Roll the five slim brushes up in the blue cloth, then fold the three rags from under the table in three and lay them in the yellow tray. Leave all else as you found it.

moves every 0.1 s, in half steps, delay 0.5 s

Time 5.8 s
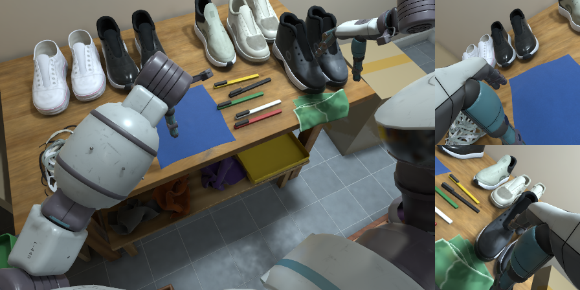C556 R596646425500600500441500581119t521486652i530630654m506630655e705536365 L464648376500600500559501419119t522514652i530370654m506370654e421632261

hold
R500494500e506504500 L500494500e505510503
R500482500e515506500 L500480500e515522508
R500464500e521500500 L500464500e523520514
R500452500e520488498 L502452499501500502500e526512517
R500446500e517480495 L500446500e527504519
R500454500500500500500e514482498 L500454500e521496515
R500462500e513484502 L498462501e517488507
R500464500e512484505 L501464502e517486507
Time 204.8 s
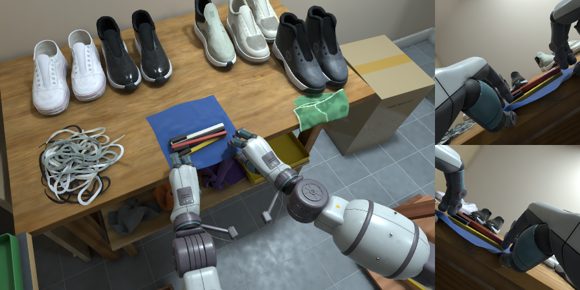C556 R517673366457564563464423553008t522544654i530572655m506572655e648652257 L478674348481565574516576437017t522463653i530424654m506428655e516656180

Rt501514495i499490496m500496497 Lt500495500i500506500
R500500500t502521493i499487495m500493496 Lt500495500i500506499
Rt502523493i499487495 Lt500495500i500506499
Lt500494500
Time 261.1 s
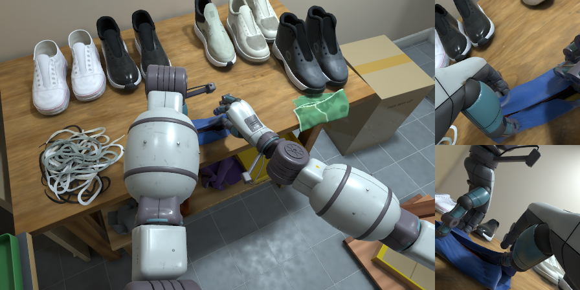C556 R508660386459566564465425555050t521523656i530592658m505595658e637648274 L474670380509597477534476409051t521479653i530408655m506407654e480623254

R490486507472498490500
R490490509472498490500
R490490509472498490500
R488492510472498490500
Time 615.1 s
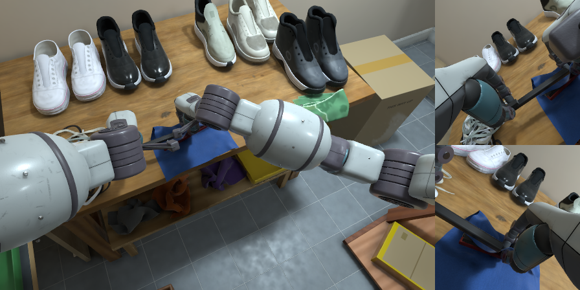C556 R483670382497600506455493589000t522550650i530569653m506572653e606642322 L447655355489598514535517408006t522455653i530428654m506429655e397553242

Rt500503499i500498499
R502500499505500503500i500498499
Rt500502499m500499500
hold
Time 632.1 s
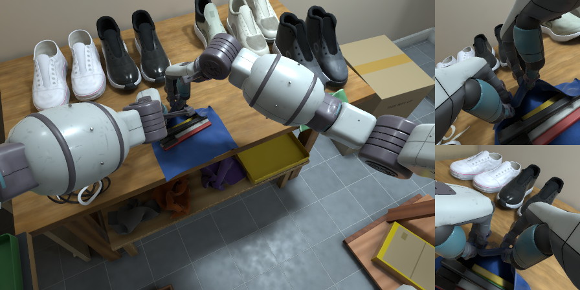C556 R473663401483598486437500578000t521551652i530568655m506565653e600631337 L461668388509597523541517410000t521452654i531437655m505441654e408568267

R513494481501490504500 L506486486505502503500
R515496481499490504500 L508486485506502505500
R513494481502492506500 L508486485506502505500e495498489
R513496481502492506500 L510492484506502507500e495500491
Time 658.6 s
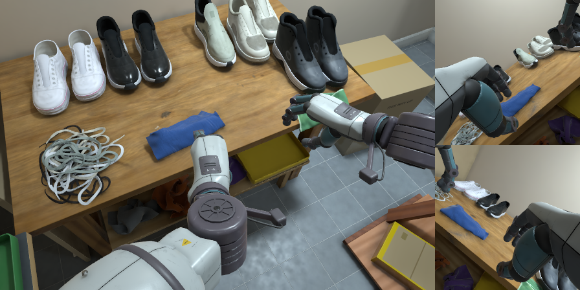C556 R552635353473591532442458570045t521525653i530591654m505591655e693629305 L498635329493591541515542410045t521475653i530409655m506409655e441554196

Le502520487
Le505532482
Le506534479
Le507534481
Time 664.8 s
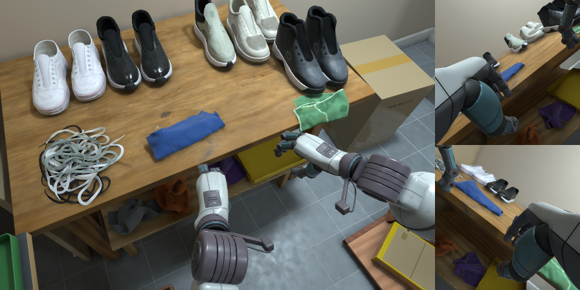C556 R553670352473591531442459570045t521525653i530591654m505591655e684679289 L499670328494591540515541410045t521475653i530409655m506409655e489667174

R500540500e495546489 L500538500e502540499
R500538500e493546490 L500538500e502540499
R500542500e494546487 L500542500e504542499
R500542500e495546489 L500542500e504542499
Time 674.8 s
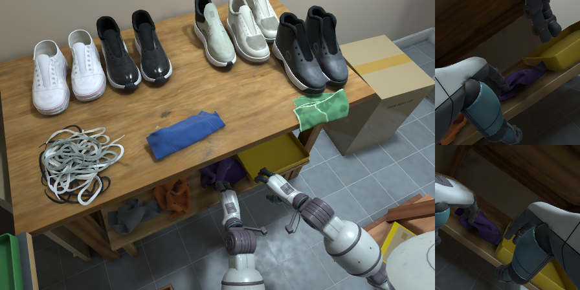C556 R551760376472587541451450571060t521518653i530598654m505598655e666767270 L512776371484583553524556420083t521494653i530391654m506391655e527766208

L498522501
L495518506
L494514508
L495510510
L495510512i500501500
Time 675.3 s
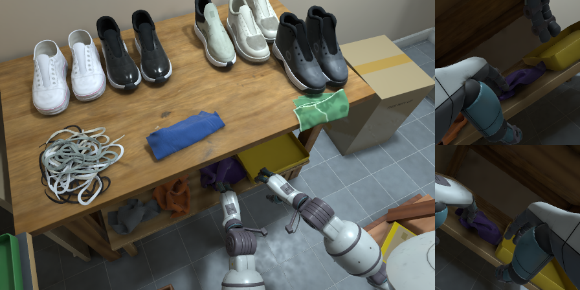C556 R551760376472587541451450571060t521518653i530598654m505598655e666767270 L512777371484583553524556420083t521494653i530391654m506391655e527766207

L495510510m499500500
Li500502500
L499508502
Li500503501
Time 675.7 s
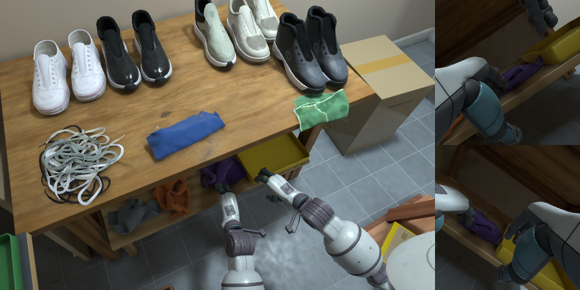C556 R551760376472587541451450571060t521518653i530598654m505598655e666767270 L511781372484583553524556420083t521494653i530390654m506391655e528766208

Lm500501500
L498508501497500497500i500504501
L498506499499506490500m500502500
L495506497501510483500
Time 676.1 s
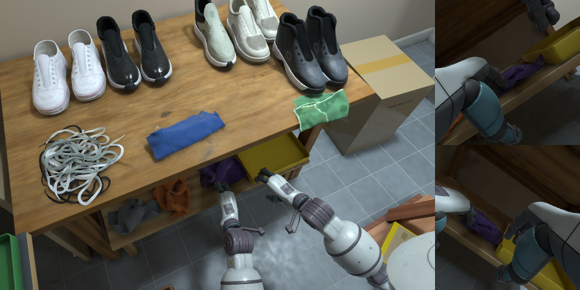C556 R551760376472587541451450571060t521518653i530598654m505598655e666767270 L510781373484582554523557421084t521494653i530389654m506390654e528767209

L494508495504514480500i500504500
L494508495504514480500i500504500
L494508495504514478500
L494508495502514479500m500503500
L494508493500510485500
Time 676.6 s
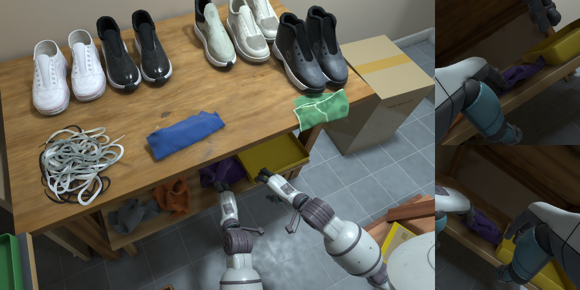C556 R551760376472587541451450571060t521518653i530598654m505598655e666767270 L510781373488582555524556421084t521494653i530389655m506390654e522765208

L493508492m500505500
L492506486
L488506481i500500499m499507500
L485506479
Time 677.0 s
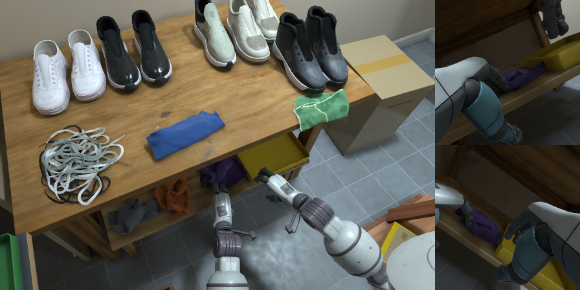C556 R551760376472587541451450571060t521518653i530598654m505598655e666767270 L510781373503581559524557421083t521494653i530392655m506389654e511762206

L485508479i500499499m499508500
L487508479i500498500
L487508479m499508500
L487508479i500499501
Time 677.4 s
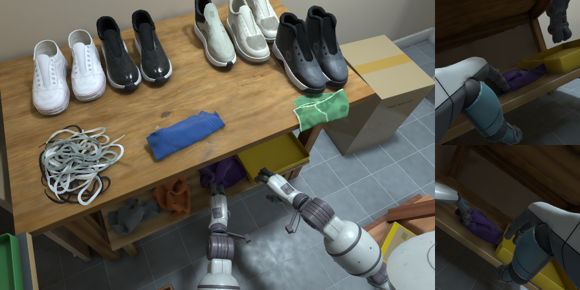C556 R551760376472587541451450571060t521518653i530598654m505598655e667767270 L508781371510580560524556421083t521494653i530393655m506388654e502758203

L487508479m499509500
L485508479
L486508481
L489510484m499509500
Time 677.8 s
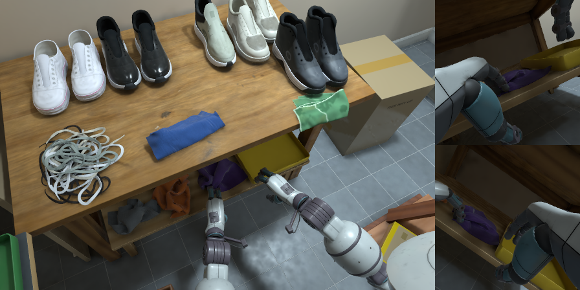C556 R551760376472587541451450571060t521518653i530598654m505598655e666767270 L505781367510579560523557421083t521494653i530392654m506388654e500756199

L492510488
hold
R498502501 L499510496
Lm499510500
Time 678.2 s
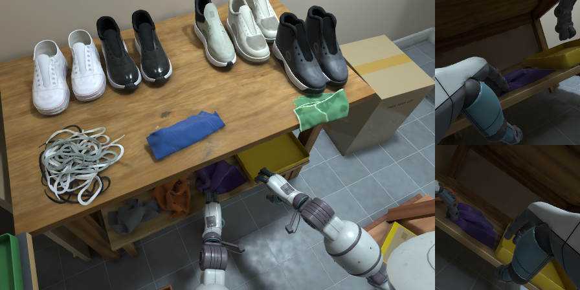C556 R551760376472587541451450571060t521518653i530598654m505598655e667767270 L503780363510579560523557421083t521494653i530391655m506389654e498755195

hold
hold
R492506502501502502500t500496500i500504500m500504500e499500504
R483512505t500494500i500506500m500506500e498500513
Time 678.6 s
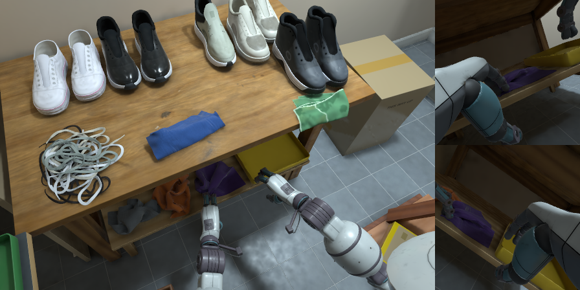C556 R551760376472587541451450571060t521518653i530598654m505598655e666767270 L501780361510579560523557421083t521494653i530391655m506389655e497754193

R472520511502502501500e493500519 Lm500510499
R467524514502504501500e481502514
R464528513502504501500e481502514 Lm500511499
R464526511503504503500e486500523
R464526513505504503500e492498529
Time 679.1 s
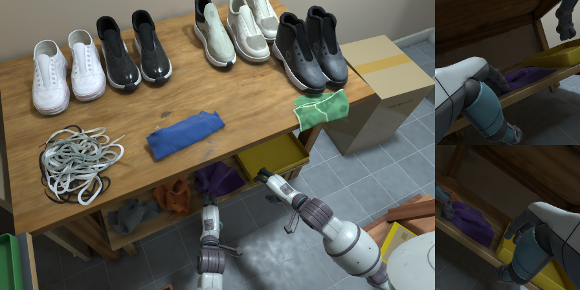C556 R550762376471586542452450572066t521515653i530601654m505601655e666767271 L501780361510579560523557421083t521494653i530391655m506390655e497754193

R464526513e488498529
R464526513502502501500e478502517 Lm499510499
R466526512503504503500e477502515
R472522511e486500517
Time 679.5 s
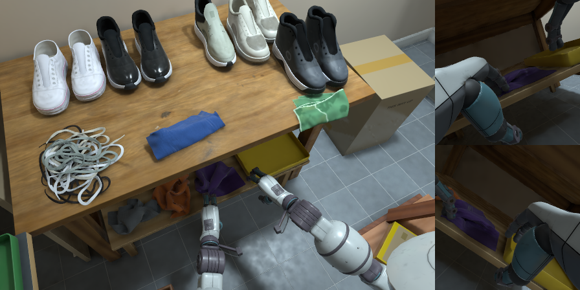C556 R543766379472585544454448572071t521512653i530604654m505604655e663767274 L501780361510579560523557421083t521494653i530391655m506390655e497754193

R481516508502502501500e493498517
R489518503e498498507 Lm499510499
R494524502
R496526501e503500503
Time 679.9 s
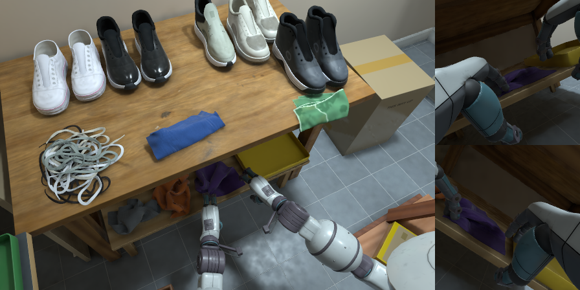C556 R536771382471584546457445572071t521512653i530604654m505604655e660767279 L501780361510579560523557421083t521494653i530391655m506390655e497754193

R498526501e507498510
R499516502
hold
hold
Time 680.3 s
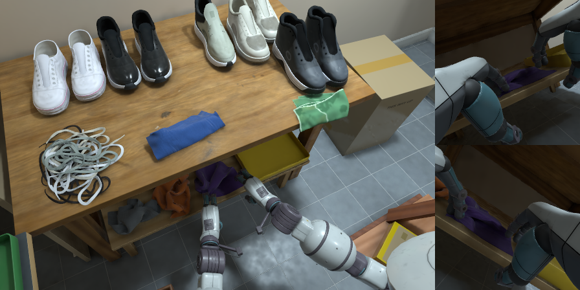C556 R532775383471583548458444572071t521512653i530604654m505604655e658767282 L501780361510579560523557421082t521494653i530391655m506391654e497754193

hold
R500504500
R500508500
R500510500
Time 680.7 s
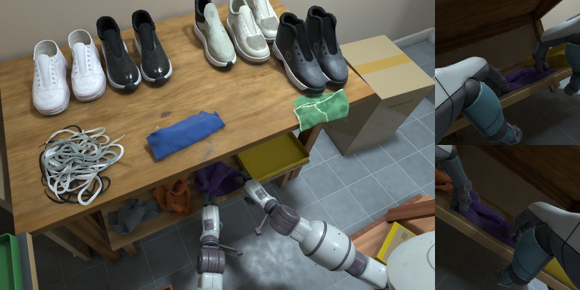C556 R532779384471583548458444572071t521512653i530604654m505604655e658766283 L501780361510579560523557421082t521494653i530391655m506391654e497754193

R500508500
R500508500
Rm501499500
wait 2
R499506498500500500500t500503500i500498500m500498500
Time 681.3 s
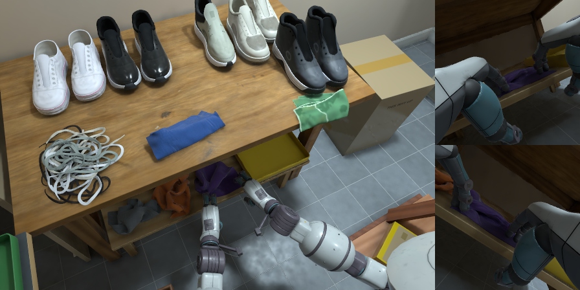C556 R532780384471583548458444571071t521512653i530604654m505605655e658766282 L501780361510579560523557421082t521494653i530391655m506391654e497754193

R501504496502500501500t500506500i500494500m500494500
R503504495503500503500t500509500i500491500m500491500 Lm500509500
R503504495505500503500t500511500i500489500m500489500
R503504495505500503500t500510500i500488500m500488500e508500493
R502506493503500503500t500509500i500488500m500487499e514498504
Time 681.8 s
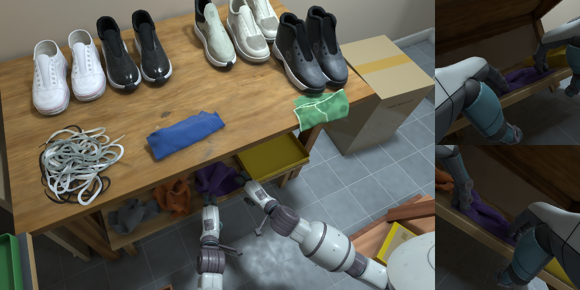C556 R532780384471582549458443571072t521512653i530604654m506606655e658767282 L501780361510579560523557421082t521494653i530391655m506391654e497754193

R503506495503500503500t500509500i500488500m500501499e516498506
R502508493502500501500t500509500i500499500e513498502
R502508493502500501500t500500499i500497499m500497499e509500495
R503506495505500503500t500501499i500493499m500492500e505500488
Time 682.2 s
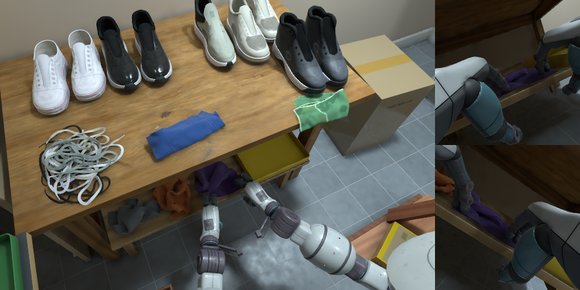C556 R532780383469580552460439569054t521522653i530596655m506599655e659767278 L501780361510579560523557421082t521494653i530391655m506391654e497754193

R503504495505500503500t500501499i500491499e501502483
R504504493505500503500t501504499m500495500
R504504493505500503500t501505499i499493498m500496499
R503504495t500505499i499493498m500496499
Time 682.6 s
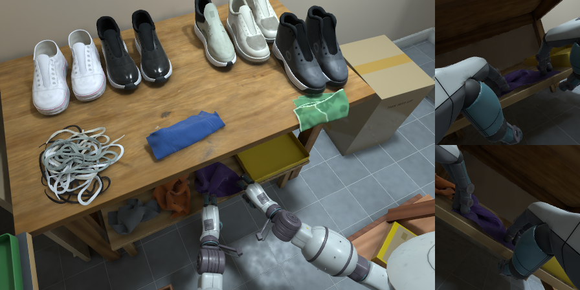C556 R532779381467577555461436566041t521533653i530591655m506597654e662767278 L501780361510579560523557421082t521494653i530391655m506391655e497754193

R503504495503500503500t500505499i500493498m500497499e503500491 Lm499508499
R502504493505500503500t499495502i500502501m500500501e509498495
R502504493505500503500t499497502i500500501m500498501e513498500
R502502493505500503500t500498502i500499501m500497501e511498503
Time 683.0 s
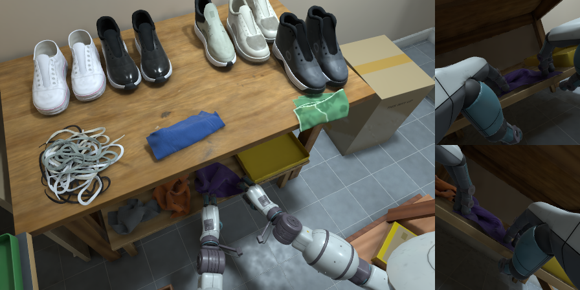C556 R533779380465574558463432563033t522534652i530586655m506588654e662767274 L501780361510579560523557421082t521494653i530391655m506391655e497754193

Ri500496500m500495500
Rt500503500i500498500m500499500
Rt501509498i500495499m500497499
Rt500501500i501500500m500499500 Lm500508500
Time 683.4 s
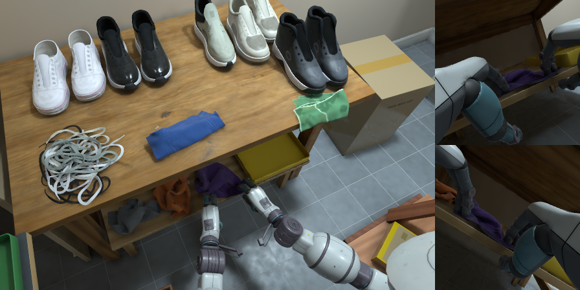C556 R533779379464571560464430561026t522538652i530582654m506586654e662767273 L501780361510579560523557421082t521494653i530391655m506391654e497754193

Rt499500500i500499500m500498500
R500500500t499501501i500496500m500495500
R501498502t500503500m500494500
R499498502t500504500i500495500m500494499
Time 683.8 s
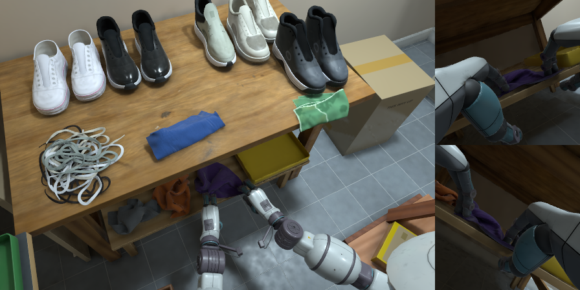C556 R533778378463569562465428560026t521536653i530582655m506583655e664767273 L501780361510579560523557421082t521494653i530391655m506391654e497754193

R499498502t500505500i500495500m500493499
R500498500i500495500m500494499
R500496500t500504500i500494500m500494500
R498494501498500499500t500504500i500494500m500494500
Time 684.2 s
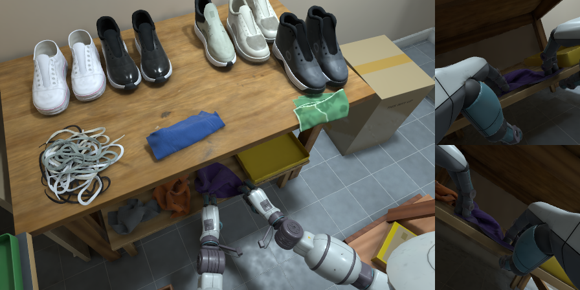C556 R533778378463569562465428560019t521540653i530579655m506580655e664767273 L501780361510579560523557421082t521494653i530391655m506390654e497754193

R499492502t500504500i500493500m500494500
R499494502495500497500t500505500i500493499m500494499 Lm499509500
R498496501t500505500i500493500m500494500
R498498501498500499500t500505499i500493499m500494499
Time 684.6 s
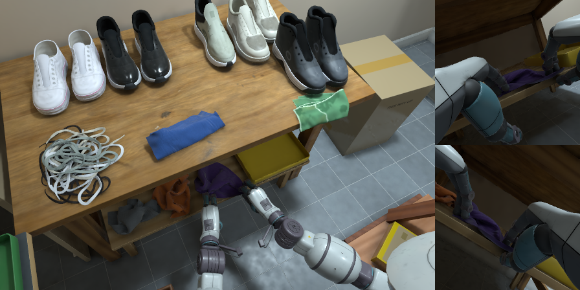C556 R533777378463569562465428560009t521545653i530574655m506575655e664767274 L501780361510579560523557421082t521494653i530391655m506390654e497754193

Rt500507499i500493498m500494499
Rt500504499m500498499
Rt501511497i499492498m500498499
Rt502517495i499489496m500496498
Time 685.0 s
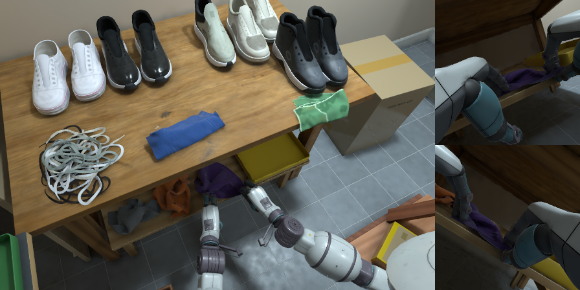C556 R533775379464571560464430562000t521549654i530568655m506568655e664766276 L501780361510579560523557421082t521494653i530391655m506391654e497754193

Rt503520493i499487495m501495497
hold
hold
Rm500495498 Lm500508500
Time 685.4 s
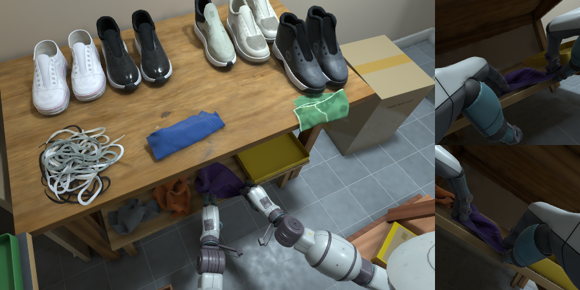C556 R533775379464572560464430562000t520547655i530564655m506565655e665766277 L501780361510579560523557421082t521494653i530391655m506391654e497754193

L499510498497500497500
L499510498498504492500
R502502499 L498508499498508488500
R506500498 L498508499500508485500
R509496495 L497508497500508485500
R512492492 L499508496500508487500
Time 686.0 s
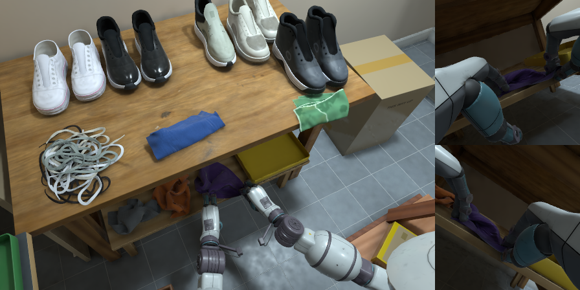C556 R533775379464572560464430562000t521549654i531565656m506564654e665766277 L501780361510579560523557421082t521494653i530391655m506391655e497754193

R516490491 L497508497500508487500
R521492494
R522494498e526494503
R523494501e525494507
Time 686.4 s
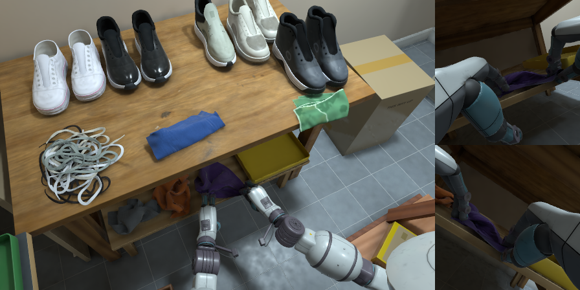C556 R534774378464572560464430562000t521549654i531565656m506564654e666766277 L501780361520577561524557421082t521494653i530391655m506391655e488749193

R523496506e523494506 L502508499m499506499
R523498508e520494504
R524498510e521494506
R524498510 Lm499504500
